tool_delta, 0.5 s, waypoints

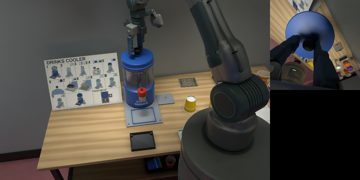R -12 596 1043, 0 100 0, 75 0 66, 46. Base. Camera 936, -4 64 77, 100 6 0

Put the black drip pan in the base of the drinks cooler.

R484485448502504473474 B499501500
